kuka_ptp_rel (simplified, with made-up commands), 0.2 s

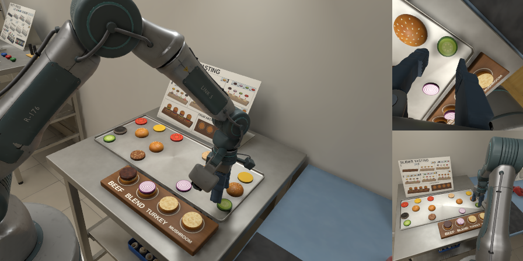R joints 61 37 100 -5 48 -129, 279 -480 55, -11 5 -99, -95 30 12, 58. Torso joints 205. Base. Camera -321 -434 648, 85 4 -52, 8 -99 6

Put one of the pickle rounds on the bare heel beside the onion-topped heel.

; hold
